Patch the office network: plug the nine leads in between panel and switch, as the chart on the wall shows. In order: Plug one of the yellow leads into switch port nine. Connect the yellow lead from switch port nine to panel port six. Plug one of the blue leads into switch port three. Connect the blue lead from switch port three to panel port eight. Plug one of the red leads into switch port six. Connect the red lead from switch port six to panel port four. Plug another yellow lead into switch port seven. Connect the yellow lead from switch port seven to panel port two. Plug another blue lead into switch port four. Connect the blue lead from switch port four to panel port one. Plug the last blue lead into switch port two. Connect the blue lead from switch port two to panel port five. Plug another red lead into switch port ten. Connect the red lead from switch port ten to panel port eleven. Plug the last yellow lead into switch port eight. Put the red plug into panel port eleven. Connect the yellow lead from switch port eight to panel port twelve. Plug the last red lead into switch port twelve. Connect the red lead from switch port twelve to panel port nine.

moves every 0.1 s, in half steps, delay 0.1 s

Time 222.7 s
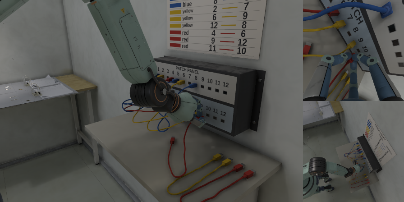C520 R537574416562553558578461451006t500486645i504502645m487508646e459464365

hold
hold
hold
hold
hold
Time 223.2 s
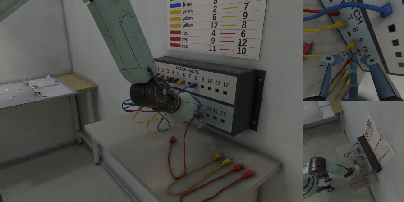C520 R537574416562553558578461451006t500486645i504502645m487508646e459464365

hold
hold
R509500504496500499500
R516498508
R514498508496500499500
R507500506
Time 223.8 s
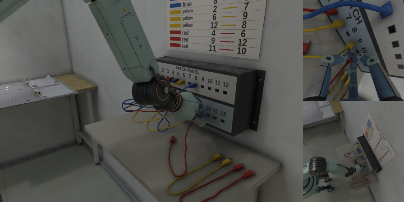C520 R539574417562553557578460452006t500486645i504502645m487508646e459464366

R505500505
R507500504
R509502504
R511500507
R512500509t499507497m508492495
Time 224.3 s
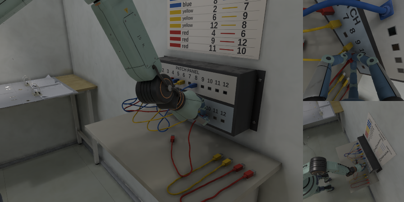C520 R540574418562554556578459453006t500486645i504502645m487507646e460465366

R514500510t499508496i498498499m510491494
Rt499509496m511491493
Rt499509495
R507502506t499509496
Rt499509496
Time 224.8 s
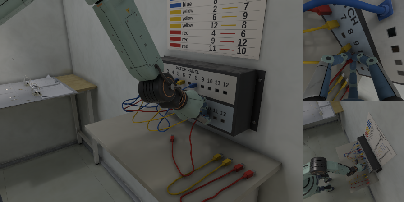C520 R542574419562554556578459453006t500486645i503501645m487506645e460466367

R505502505t499507497m508494495
R501502502t500502499i499500500m503498499
R494502498502498499500t500499500i501501500m499500500
R482506489508498492500t500497500i502501500m498501500
R472508480512498485500t500498500
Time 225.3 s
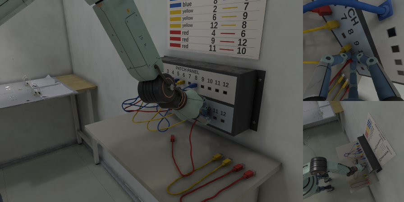C520 R541574419562553557578459453007t500485645i503501645m486507646e460466367

R477504484507500487500
Rt500502500m500499500
Rt500502500i506504500m501499500
Rt500502502i499500502m502500502
Rt500502502i499500502
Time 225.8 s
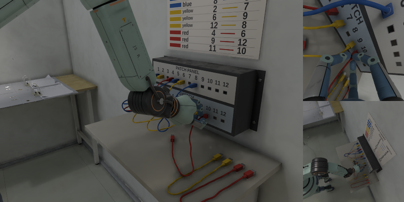C520 R538575416566546560575456451010t500484645i506502645m485507645e461467366

Rt500503501i498500501m503500501
Rt500505500i497499500m505498500
Rt500506500m505497500
Rt500505500i498499500m505497500
Rt500505500m501500500
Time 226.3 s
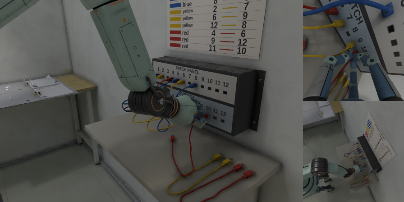C520 R538575416566546560575456451004t500489647i505503647m489506647e461467366

R500500500t500507496i491495495m509495495
R502500501t500508496i490493494m511494494
R505498503t500509495i489493493m512493493
R510498509t500507497i492495496m509495496
R515498512
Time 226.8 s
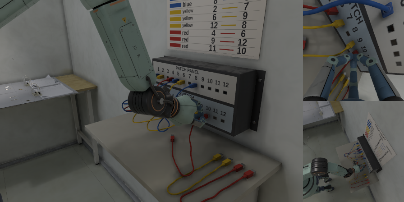C520 R538575416566546560575456451000t500491647i503502646m490506647e461467366

R521498516i493495496
R522498520
R523498523
Rm510495495
Rt500507497
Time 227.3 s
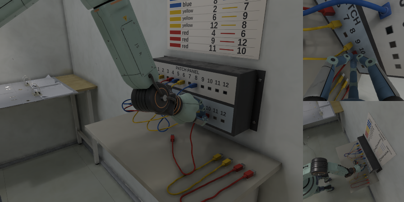C520 R539574417566547559575457451000t500491647i501503646m489506648e461467366

R507504506t500504497i499497497m507497496
R496504499t500498499i506502499m501500498
R494504498t500494499i512505500m497502499
Rt500493500m496502499
R498502499t500494501
